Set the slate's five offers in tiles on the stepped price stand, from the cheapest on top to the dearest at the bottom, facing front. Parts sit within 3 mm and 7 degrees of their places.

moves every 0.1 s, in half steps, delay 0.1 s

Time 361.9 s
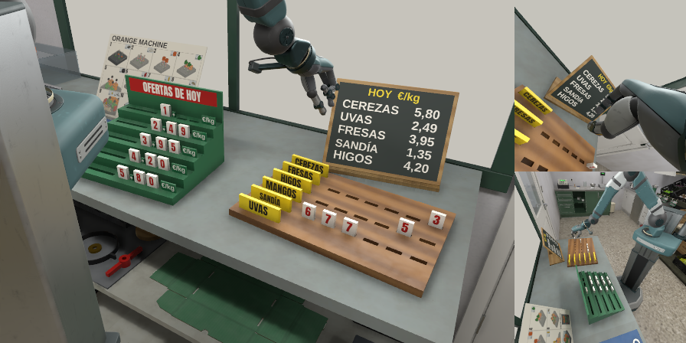C529 R546579463536593498560478577010t515529624i515565625m506544574e469463411

R611532442482506498500
R609536444482504498500
R608540445483502500500
R605546448483502500500
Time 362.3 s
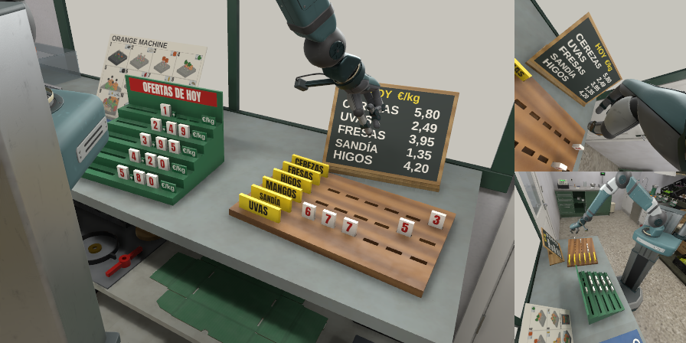C529 R570586451536592484563489577010t515529624i515565625m506544574e481473408

R602552448484500501500
R598560449484500501500
R593570453486500500500
R585580459489498500500
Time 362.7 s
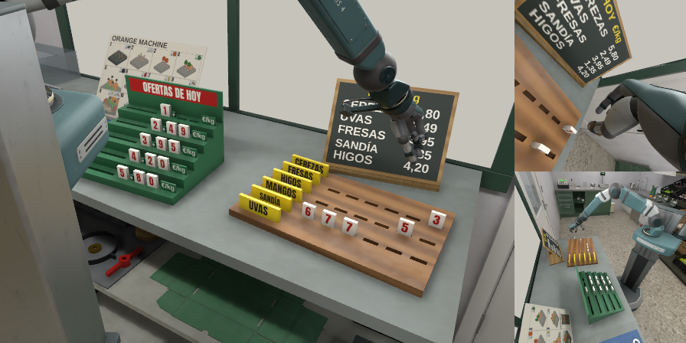C529 R591598439534590473563500578010t515529624i515565625m506544574e493491405

R566588468490498501500
R547586477494498500500
R526572489496500498500
R510552496
